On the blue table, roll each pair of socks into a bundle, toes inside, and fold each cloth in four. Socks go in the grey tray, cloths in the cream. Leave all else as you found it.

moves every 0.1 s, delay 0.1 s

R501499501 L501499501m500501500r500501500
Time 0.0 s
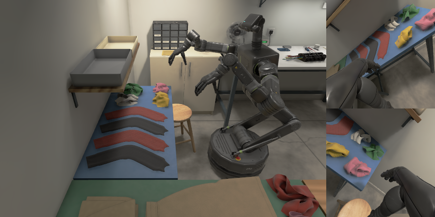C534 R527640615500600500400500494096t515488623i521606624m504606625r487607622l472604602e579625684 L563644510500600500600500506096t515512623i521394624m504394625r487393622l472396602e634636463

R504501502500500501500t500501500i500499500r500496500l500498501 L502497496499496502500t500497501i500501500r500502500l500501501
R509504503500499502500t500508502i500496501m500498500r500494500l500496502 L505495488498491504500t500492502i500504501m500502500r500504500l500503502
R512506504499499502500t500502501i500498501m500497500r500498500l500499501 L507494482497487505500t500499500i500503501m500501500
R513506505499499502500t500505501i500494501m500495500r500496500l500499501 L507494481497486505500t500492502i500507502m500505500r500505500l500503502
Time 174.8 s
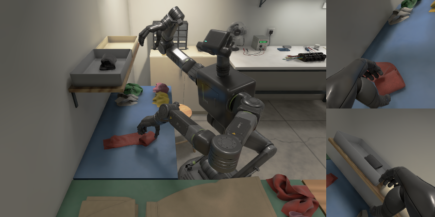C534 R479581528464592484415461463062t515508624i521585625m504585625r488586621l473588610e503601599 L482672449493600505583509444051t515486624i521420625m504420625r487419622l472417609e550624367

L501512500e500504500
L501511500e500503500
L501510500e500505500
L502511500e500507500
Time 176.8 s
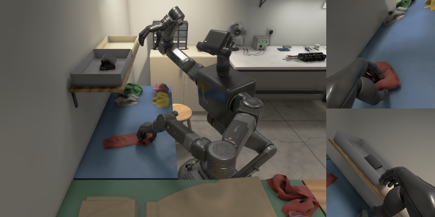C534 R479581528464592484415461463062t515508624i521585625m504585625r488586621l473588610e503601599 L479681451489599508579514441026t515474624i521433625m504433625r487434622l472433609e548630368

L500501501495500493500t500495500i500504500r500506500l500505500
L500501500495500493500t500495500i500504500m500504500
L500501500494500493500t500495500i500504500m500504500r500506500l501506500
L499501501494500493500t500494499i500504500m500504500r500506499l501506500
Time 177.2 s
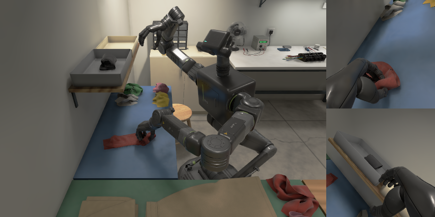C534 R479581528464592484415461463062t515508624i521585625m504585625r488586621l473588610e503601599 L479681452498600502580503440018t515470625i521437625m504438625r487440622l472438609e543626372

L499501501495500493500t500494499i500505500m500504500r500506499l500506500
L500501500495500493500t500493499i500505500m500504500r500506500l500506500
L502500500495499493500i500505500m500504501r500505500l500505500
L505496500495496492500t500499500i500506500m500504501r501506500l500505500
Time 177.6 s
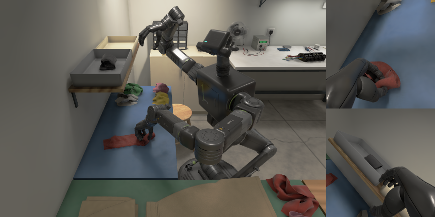C534 R479581528464592484415461463062t515508624i521585625m504585625r488586621l473588610e503601599 L478680452508599494580489440011t515467625i521441626m504442625r487447622l472446609e538623376

L509490501494492492500i500507500m500505500
L510486501494490492500i500508499m500507499e491480513
L510486502495490492500i499509498m500507499
L509490501497488493500m500507499
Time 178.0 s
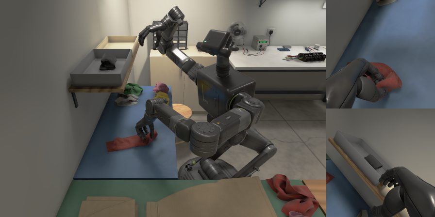C534 R479581528464592484415461463062t515508624i521585625m504585625r488586621l473588610e503601599 L481677452521597488583476450009t515470626i522446627m504446626r488452622l472451610e535618381

L510494502498486495500t500488497i499505498m500502498
L510496501498485496500t501481495i499507497m500503497
L510496501499485496500t502476493i499510496m501504497
L510496502499485496500t502477493
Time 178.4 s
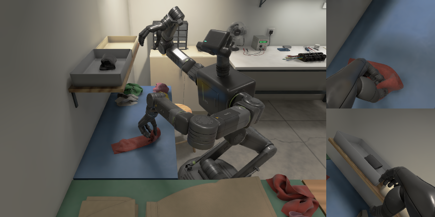C534 R479581528464592484415461463062t515508624i521585625m504585625r488586621l473588610e503601599 L484674453530595489588467466008t514471626i521448626m504449626r488453622l472451609e533613383

L510496502499486496500
L510497502499486496500
L509497501499486497500e499491504
L506497500499491498500
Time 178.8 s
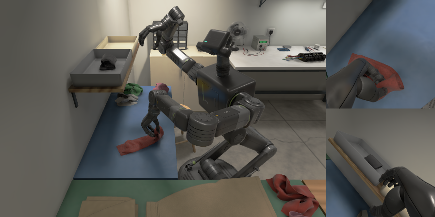C534 R479581528464592484415461463062t515508624i521585625m504585625r488586621l473588610e503601599 L489673454538592495591462486006t514469625i521448626m504448626r488452622l472451609e533611385

hold
hold
hold
hold
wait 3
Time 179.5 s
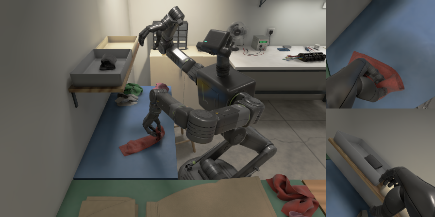C534 R479581528464592484415461463062t515508624i521585625m504585625r488586621l473588610e503601599 L490672455541591498591459496006t514469625i521448626m505448626r488452622l472451609e533609385

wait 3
L500501500500494497500
L499503499500488494500
L498504499501487493500
L498504499501487493500
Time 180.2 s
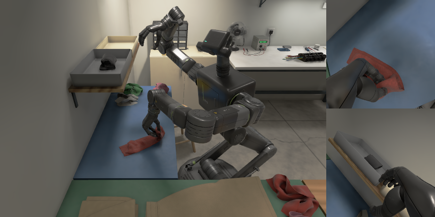C534 R479581528464592484415461463062t515508624i521585625m504585625r488586621l473588610e503601599 L490673455546589503589454506006t513469625i521448626m505448626r488452622l472451609e532610387

L495503497501488492500
L490503494502488491500
L488503493502489490500
L488503492502489490500
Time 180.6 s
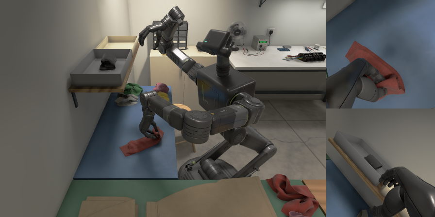C534 R479581528464592484415461463062t515508624i521585625m504585625r488586621l473588610e503601599 L487675454555582515580443520006t513469625i521448626m505448626r488452622l472451609e529612389

L489504492502491492500
L491506493502494495500
L492507493502495496500
L492506493501495497500
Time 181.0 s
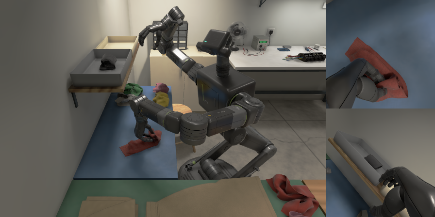C534 R479581528464592484415461463062t515508624i521585625m504585625r488586621l473588610e503601599 L482677451562575524570434527006t513469625i521448626m505448626r488452622l472451609e527616391

L495502496499497503500t503482495i499507497m500504498r500498500l500498500
L499498499496499510500t502489498i500501499m500500499r500494500l500494500
L501496500494500514500t502496499i500493500m500494499r500490500l501491500e506485494
L501496499494500514500t502494499i500496500m500497499l500495500
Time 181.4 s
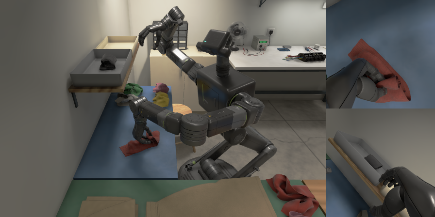C534 R479581528464592484415461463062t515508624i521585625m504585625r488586621l473588610e503601599 L480678450555580524574440532008t513468625i521446626m504445626r488448622l472447609e528617390

L501497499494500514500t502500498i499491499m500493498r500493499l500491500
L500497500494500514500t502497499i499498498m499498499r500497499l500496500
L500497499494500514500t502503499i499493498m499493499r500493500l500494500
L499498499494500514500i500498499m500497500r500496500l500495500
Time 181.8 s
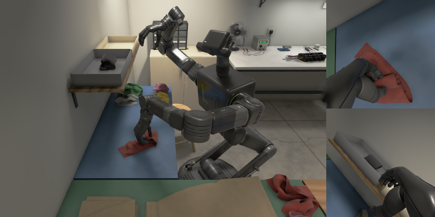C534 R479581528464592484415461463062t515508624i521585625m504585625r488586621l473588610e503601598 L479678449537592516584460536013t515467624i521438625m504439625r488440621l472439609e530611388

L499498498494500514500t501508499i500494500m500494500r500493500l500492500
L499498498494500514500t500506500i500498501m500498501r500496500l500494500e502491501
L499498498494500514500t499509500i500495501m500495501r500494500l500493500
L498498499495500513500t499504500m500497500r500496500
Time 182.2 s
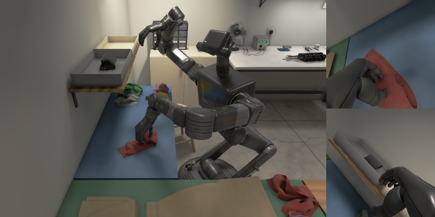C534 R479581528464592484415461463062t515508624i521585625m504585625r488586621l473588610e503601599 L477677448517598507590482539026t516474624i521433625m504433625r488433622l472431609e531608388

L497499499496500511500t499503501i500497500m500496500r500496500l500496500
L497500498496500509500i500498500r500497500l500497500
L496500497496500508500
L496499497496500508500t500501500i500498500m500498500r500498500e498497504
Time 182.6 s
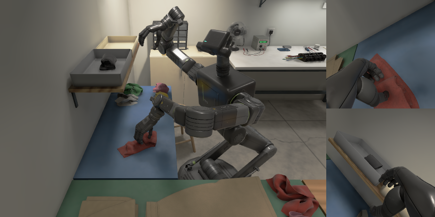C534 R479581528464592484415461463062t515508624i521585625m504585625r488586621l473588610e503601599 L475678448501600500592499539034t515478625i521429625m504429626r488428622l472426610e531606389

L496499497497499509500e498498504
L496498497497500508500t500501500l500499500e498499504
L496493498499503504500t500503500i500497500m500497500r500497500l500497500e502496499
L497486499500505500500i500498500m500498500r500498500
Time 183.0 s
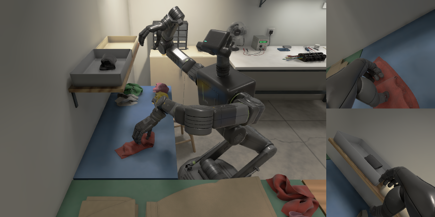C534 R479581528464592484415461463062t515508624i521585625m504585625r488586621l473588610e503601599 L472677446490599495591511539037t515479625i521428625m504427626r488427622l472425610e531605390

L497482499501506498500t500506499i500495500m500495500r500495500l500495500
L499482500501506497500t500502500i500498500m500498500r500499500l500498500
L507485504501506498500t500503500i500496500m500496500r500497500l500497500
L516489508501506499500r500498500
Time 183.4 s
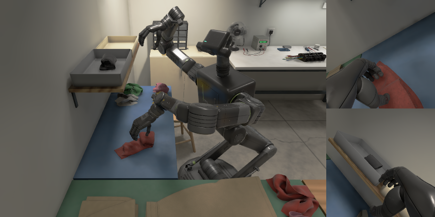C534 R479581528464592484415461463062t515508624i521585625m504585625r488586621l473588610e503601599 L471670447493600497595508531046t515484624i521423626m504423626r488423622l472421610e533602388

L521492510500506499500t500502500r500497500l500497500
L522491510500506499500i500498500m500498500e505490499
L521491510500506499500t500502500r500498500l500498500
L520492509501506498500
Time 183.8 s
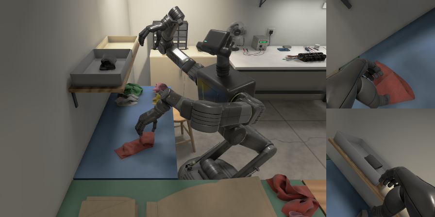C534 R479581528464592484415461463062t515508624i521585625m504585625r488586621l473588610e503601599 L479667451494600498597507522050t515486624i521421625m504420626r488420622l472418610e536599386

L513495505
L505497501500501500500
hold
hold
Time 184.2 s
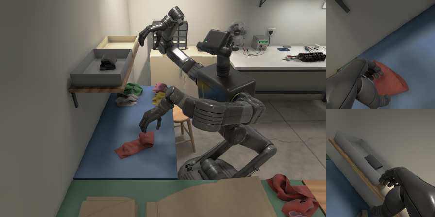C534 R479581528464592484415461463062t515508624i521585625m504585625r488586621l473588610e503601599 L483665453495600499598505518052t514487624i521420625m504420626r488419622l472417610e537597386

hold
L501499500
hold
L501501499t501501500i500498500m500499500r500498500l500499500
L501508496500500503500
L501516492499500505500t500502500i500498500m500498500r500498500l501498500
L502519490499500506500t500502500i500498500
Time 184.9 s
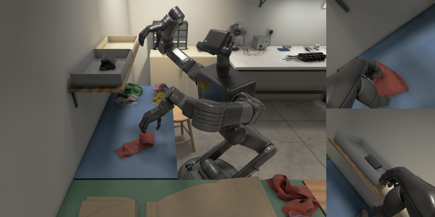C534 R479581528464592484415461463062t515508624i521585625m504585625r488586621l473588610e503601599 L483666453494600499598506518053t515487624i521419625m504419626r488418622l472417610e537598385

L502519491499500506500r500499500
L502516494e498509498
L502513498
L501510500500500501500
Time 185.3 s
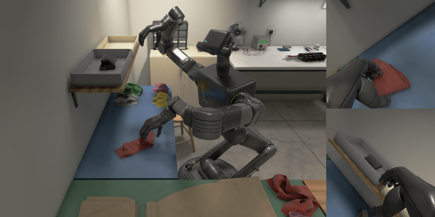C534 R479581528464592484415461463062t515508624i521585625m504585625r488586621l473588610e503601599 L483675449486599497597514518056t515489625i521417625m503418626r487417622l473415610e536604383

L501510500
L502511499
L501510499t500497500i500503500m501502500r500503500l500501500
L500506499t500496500i500502500r500506500l500506500
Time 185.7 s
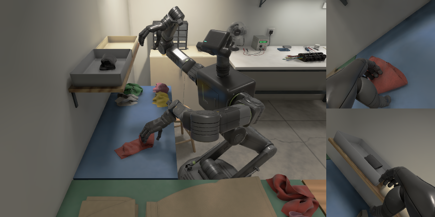C534 R479581528464592484415461463062t515508624i521585625m504585625r488586621l473588610e503601599 L483680449485599497597515518057t515489625i521416625m503418626r487417622l473415610e535607383

L499504499500500501500t500492500i500504500
L498503499500500501500t500496500i500504500m500504500l500502499
L498503499500500501500t500496500i500505500m500505500r500504500l500503499
L498503498499500501500t500497500i500505500m500505500r500504500l500503500
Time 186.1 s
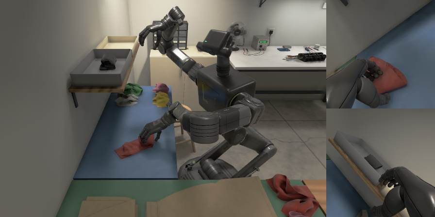C534 R480581528464592484416461463062t515508624i521585625m504585625r488586621l473588610e503601599 L482681449483598497597517518049t515484625i521419625m504420625r487422622l473421610e534609383

L498502498499500501500t500496500i500505500m500505500r500505500l500505500
L499502499500500500500t500496500i500505500m500505500
L499502499t500496500i500505500m500505500r500504500l500505500
L499502499t500496500i500504500
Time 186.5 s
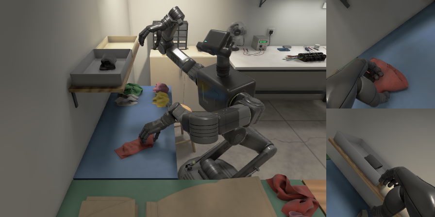C534 R479581528464592484415461463062t515508624i521585625m504585625r488586621l473588610e503601599 L481681449480598496596520518039t515479625i521425625m504427625r488427622l473425609e534609384

L499502499t500496500i500504500m500504500r500504500l500504500
L499502499500500498500i500504500m500504500
L499502499500500497500t500495500m500504501r500505500l500505500
L499501499501500494500t500495500i500504501m500504501r500504500e500495502
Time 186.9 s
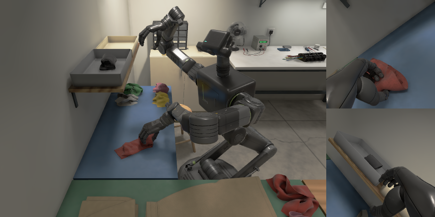C534 R479581528464592484415461463062t515508624i521585625m504585625r488586621l473588610e503601599 L480681449480598496596520518030t515476625i521429625m504431625r488431622l473429609e534609384

L498501499502500491500t499494499i500506500m500505500r500505500l500505500
L498501499502501490500t499495500i500504500m500505500r500505500l500504500
L498501498502501490500t500495500i500506500m500506500r500505500l500505500
L499502499502500489500m500505500r500505500l500505500
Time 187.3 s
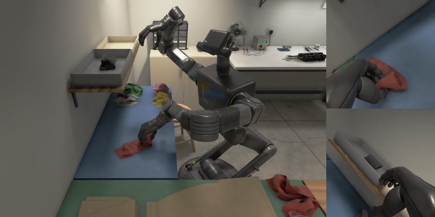C534 R479581528464592484415461463062t515508624i521585625m504585625r488586621l473588610e503601599 L479680448488599498598512518022t515471624i521433625m504435625r488436622l473434609e535607384

L499502499502500489500t500494500i500505500m500506500r500505500l500505500
L500502499502500489500t500493500i500506500m500506500r500505500l500505500
L500502499502500490500t500493499i500506500m500506500r500505500l500505500
L500502499502500491500t500491499i500506500m500506500r500506500l500505500e497498505
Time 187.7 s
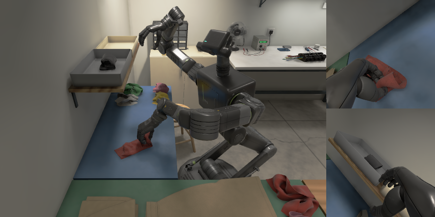C534 R479581528464592484415461463062t515508624i521585625m504585625r488586621l473588610e503601599 L477679448504600501598496518013t515468626i521439626m504441626r487442622l472441609e535606384

L502502500501500491500t500495498i500507499m500507499r500506500l500505500
L507499503502498490500t500495499i500503499m501507499r500506499l500505500
L512495506503495488500t500493498i500503499m501503499l500504500
L514492508503494487500t500486496i500504498m501503498
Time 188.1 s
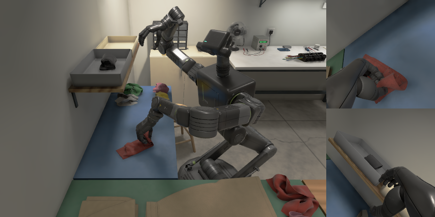C534 R479581528464592484415461463062t515508624i521585625m504585625r488586621l473588610e503601599 L478679448516599503597483519009t515468626i521443626m504446626r487449622l472447609e534604386

L514490509503494488500t501481495i499507498m500504498r500501500
L513489509503494488500t501478493i499509497m500505497
L512489507503493488500
L504493501504493489500
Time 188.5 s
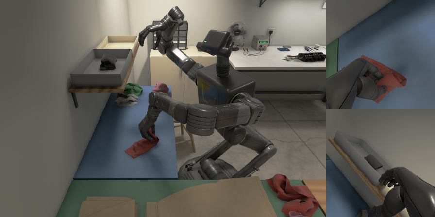C534 R479581528464592484415461463062t515508624i521585625m504585625r488586621l473588610e503601599 L484675452533594510590465526006t515464625i521443626m504445626r487450622l472450609e532603388

L494498496504494490500
L490501493504494490500
L490501493504494490500
L490500494504494490500
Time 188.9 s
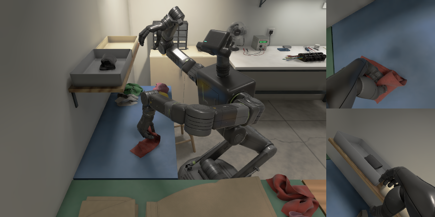C534 R479581528464592484415461463062t515508624i521585625m504585625r488586621l473588610e503601599 L483674452546587519580450532005t515464625i521443626m504444626r487450622l472450609e531606390

L490501494504494491500
L490504493503494492500e495506506
L490508492503494494500
L490509492503495495500
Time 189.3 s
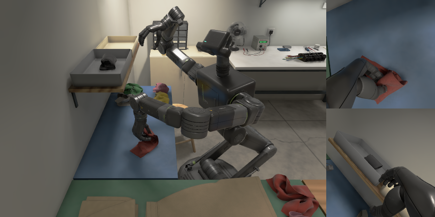C534 R479581528464592484415461463062t515508624i521585625m504585625r488586621l473588610e503601599 L479674450556578529569437536005t515464625i521443626m504444626r487450622l472450609e528610392

L490509493503496495500
L494505495502497497500
hold
L501500500500500500500
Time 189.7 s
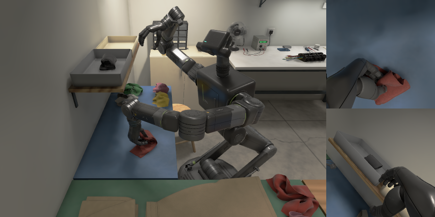C534 R479581528464592484415461463062t515508624i521585625m504585625r488586621l473588610e503601599 L475678447559573535562431537005t515464625i521443626m504444626r487450622l472450609e526614393

hold
hold
R501499499 L501499499
hold
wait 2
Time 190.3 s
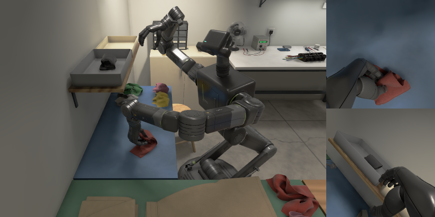C534 R479581528464592484415461463062t515508624i521585625m504585625r488586621l473588610e503601599 L475678447559572535562431537005t515464625i521443626m504444626r487450622l472450609e526614394

L502499495500496501500
L503499489499492501500
L504499486499490501500
L504500488499492502500l500499500
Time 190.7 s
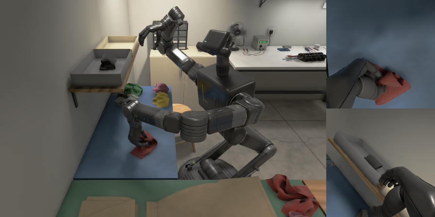C534 R479581528464592484415461463062t515508624i521585625m504585625r488586621l473588610e503601599 L475678445556573539560432542005t515464625i521443626m504444626r487450622l472450609e527614391

L503499492496495505500t501486496i500507498m500504498r500499500l500497500
L501498497493498509500t501494498i500503499m500501499r500495500l500495500
L500497500491500511500t500501499i500498499m500497499r501493500l500490500
L501497500491500511500t500499499i500501499m501500499r501494499l500494500
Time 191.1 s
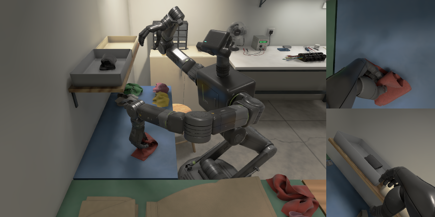C534 R479581528464592484415461463062t515508624i521585625m504585625r488586621l473588610e503601599 L475678442546581537563441551007t515464625i521442626m503443626r487447622l472446609e530611388

L501497500491500511500t500504499i500496499m501495499r501492499l500493500e503485502
L501498499491500511500t500501499i500498500m501498499r500496500
L500497499491500512500t500506499i500493500m500492499r500493500l500493500
L500498498491500512500t501503499i500498500m500498500r500498500l500496500
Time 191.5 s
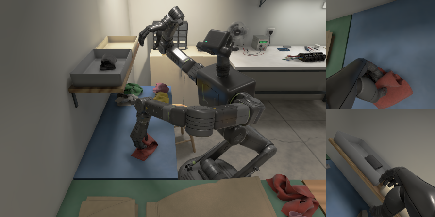C534 R479581528464592484415461463062t515508624i521585625m504585625r488586621l473588610e503601599 L474678442531592525571460558014t515468624i521439625m505439625r488439621l472438609e532605388

L499497498491500512500t501508499i500494500m499494500r500494500l500493500
L499498498491500512500i500497500m500498500l500496500e499488508
L499498498491500512500t500508500i500494500m500495500r500493500l500494500
L499498498491500511500t500506500
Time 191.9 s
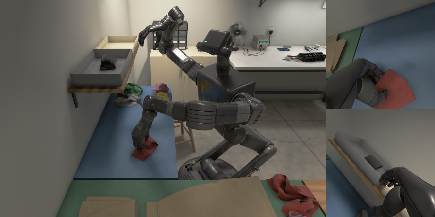C534 R479581528464592484415461463062t515508624i521585625m504585625r488586621l473588610e503601599 L473677440514598512577482562027t515476623i521433625m504433625r488433622l472431609e532601390

L498499497492500509500t500505500i500497500m500496500l500496500
L497499496493500508500t501504500i500498500m500497500r500498500
L497500496494500507500t501502501
L497500496495500507500i500498500m500498500r500498500l500498500
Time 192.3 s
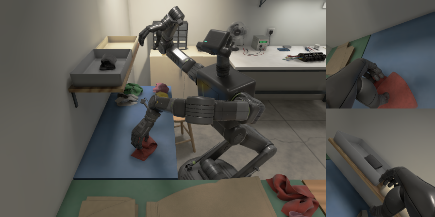C534 R479581528464592484415461463062t515508624i521585625m504585625r488586621l473588610e503601599 L471677439502600501578497563037t515482623i521430625m504429625r488429621l472427609e531598393

L496499496495500507500e497503503
L497498496495500507500t500501500i500496500m500497500r500496500l500496500
L497493497497502503500t500501500m500497500
L497486497500505500500t500502500i500496500m500496500r500496500l500496500
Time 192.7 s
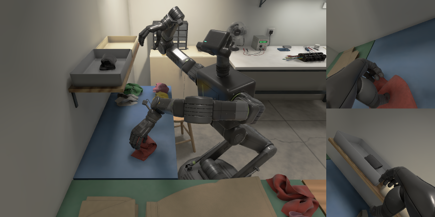C534 R479581528464592484415461463062t515508624i521585625m504585625r488586621l473588610e503601599 L469677437491599493578511562042t515483624i521426625m504426625r488426621l472424609e530598394

L497482498501506499500t500503500i500497500m500496500r500497500l500497500
L499482500502506498500t500502500i500497500r500497500l501497500
L505485505501506498500t500501500m500498500
L513490510501506499500i500498500m500498500r500498500l500498500
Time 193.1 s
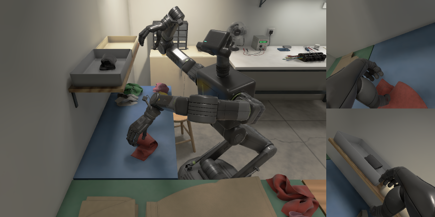C534 R479581528464592484415461463062t515508624i521585625m504585625r488586621l473588610e503601598 L467670437493600496583508555048t515486624i521422625m504422625r488422621l472420609e533595392

L516492514501506499500e504492500
L516492514501505499500t500501500i500498500m500498500r500498500l500498500e503492502
L516492514501505499500e503492502
L515493513501505499500
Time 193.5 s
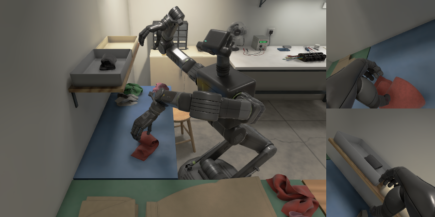C534 R479581528464592484416461463062t515508624i521585625m504585625r488586621l473588610e503601599 L473667442494600497587507549050t515486624i521421625m504420625r488420621l472418609e535592391

L509495507500504499500
L505498502
hold
hold
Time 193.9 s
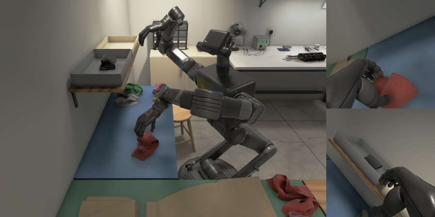C534 R479581528464592484415461463062t515508624i521585625m504585625r488586621l473588610e503601599 L477665446496600497590505544052t515486624i521420625m504420625r488419621l473417609e536591392

L506504501499494502500t500501500i500499500m500499500r500499500l500499500
L511510503498489504500t500502500i500498500m500498500r500498500l500498500
L514513505497487505500
L514513505497487505500t500502500i500498500m500498500r500498500l500498500
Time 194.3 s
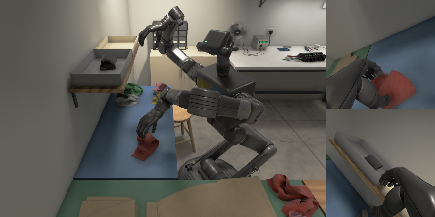C534 R479581528464592484415461463062t515508624i521585625m504585625r488586621l473588610e503601599 L480668447492600495584509553054t515488624i521419625m504418625r488418621l472416609e534591394

L514513505497487505500t500502500i500498500r500498500
L513513504497487504500e486504524
L508512502498492502500
L503510501
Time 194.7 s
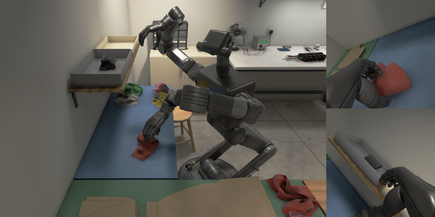C534 R479581528464592484415461463062t515508624i521585625m504585625r488586621l473588610e503601598 L485674449487599488572517567058t515489624i521417625m504417625r488416621l472414609e528593404

L501510500
L502511499
L502511500
L501509500t500497500i500503500m500503500r500503500l500502500
